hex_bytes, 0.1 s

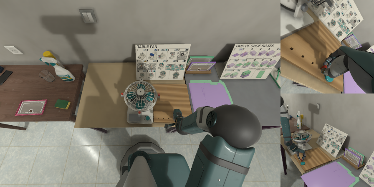R 257 838 194, 10 99 -5, 17 3 98, 7, tips 15 35 124, 21 58 125, 4 55 125. Base. Head 90 65. Camera 884, 0 91 42, 100 0 0

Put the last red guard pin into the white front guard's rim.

7F57FD724800800800FFF800800800800800800800800800800800800800800
